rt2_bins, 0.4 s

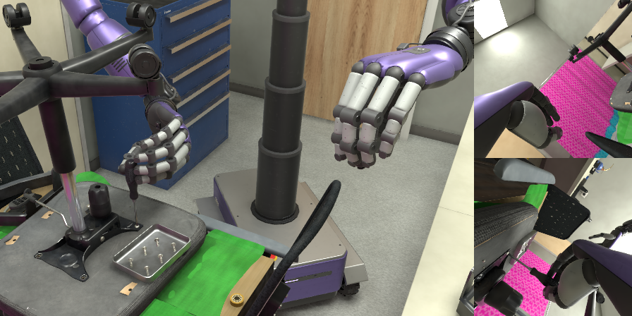R 541 -613 906, 66 -75 -4, 75 66 -1, 26, tips 26 56 218, 36 108 219, 7 109 219, -22 105 212, -48 108 191. L 949 -258 1140, 31 -46 -83, -19 83 -53, 16, tips 26 -61 217, 37 -103 219, 7 -103 219, -22 -104 213, -49 -108 191. Camera 1647 -705 1605, -81 26 -52, 29 96 2

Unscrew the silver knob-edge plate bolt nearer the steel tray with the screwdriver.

0 128 129 129 128 128 128 238 128 128 128 128 128 128 128 128 128 128 128 128 128 128 128 128 128 128 128 128 128 231 128 128 128 128 128 128 128 128 128 128 128 128 128 128 128
